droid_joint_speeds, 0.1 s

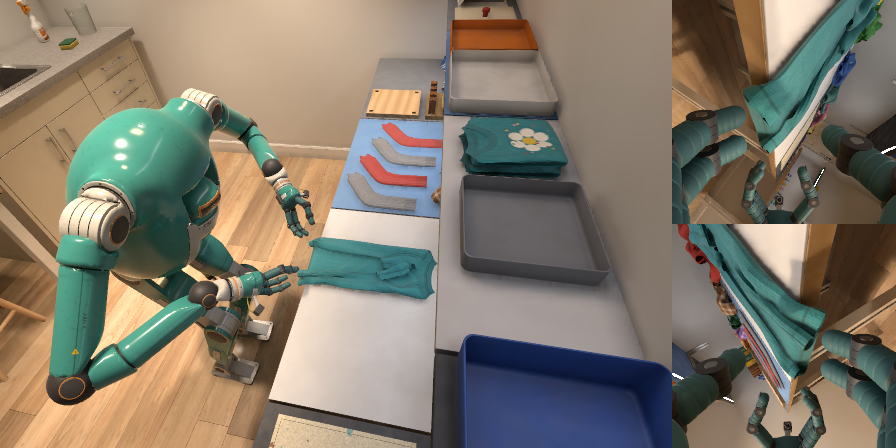R joints 14 54 -30 138 -163 31 42, 388 -95 42, 63 66 -41, -52 -3 -85, 53, tips 0 -36 145, 12 34 147, -12 34 147. L joints 12 52 -27 138 -160 29 37, 387 97 42, 64 -66 -39, 52 -1 86, 52, tips 0 35 145, 12 -34 147, -12 -34 146. Torso joints 401. Base. Camera 711 -667 877, -20 67 -71, 97 21 -7

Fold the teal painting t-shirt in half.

[-0.33, -0.22, 0.05, -0.34, 0.03, -0.83, -0.74, 0.58, 0.000, 0.000, 0.000, 0.000, 0.000, 0.000, 0.000, 0.000, 0.000, -0.29, -0.17, 0.01, -0.31, 0.09, -0.79, -0.79, 0.58, 0.000, 0.000, 0.000, 0.000, 0.000, 0.000, 0.000, 0.000, 0.000, -0.001, 0.000, 0.000, 0.00]
